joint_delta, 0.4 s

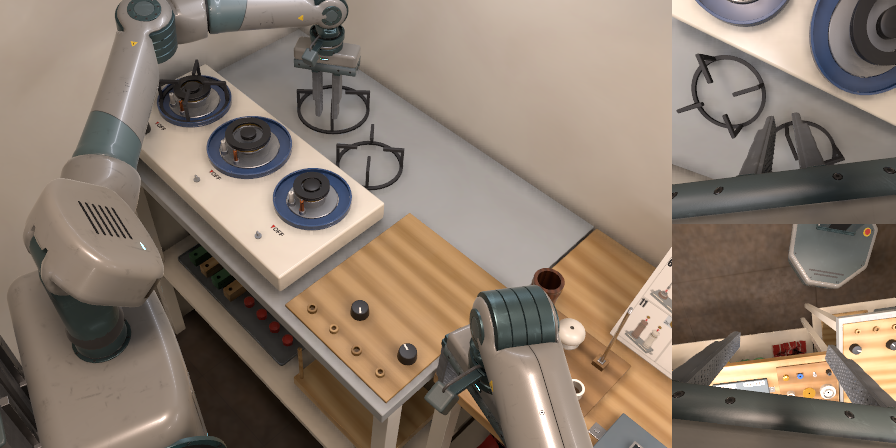R joints 125 54 -92 124 -58 100 -108, 431 -261 274, 0 0 -100, 0 100 0, 128. L joints 115 62 -119 79 -77 86 -117, 618 554 104, -1 -1 -100, -76 65 0, 25. Torso joints 647. Base. Camera 108 -522 1135, 28 58 -77, 90 -44 0

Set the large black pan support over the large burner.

R501500500500501500500500 L443439492284531482463500 B500500500
